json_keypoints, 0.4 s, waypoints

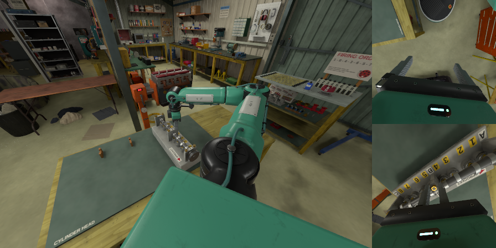R 389 -594 178, 0 0 -100, -59 81 0, 22. L 377 296 575, -1 0 -100, -57 82 1, 110. Base. Head -66 38. Camera 89 -79 665, 32 -71 -62, -91 -41 0
{"right": {"points": [388.7, -594.2, 297.5, 401.5, -610.6, 177.5, 377.1, -577.0, 177.5]}, "left": {"points": [378.3, 296.3, 694.5, 340.7, 350.0, 574.9, 414.2, 242.8, 574.2]}, "base": [0.0, 0.0, 0.000], "head": [-1.144, 0.668]}

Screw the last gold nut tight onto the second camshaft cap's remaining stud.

{"right": {"points": [389.5, -594.3, 303.5, 402.1, -610.7, 183.4, 377.8, -577.0, 183.5]}, "left": {"points": [378.1, 296.1, 694.6, 340.5, 350.0, 575.0, 414.1, 242.8, 574.2]}, "head": [-1.142, 0.668]}
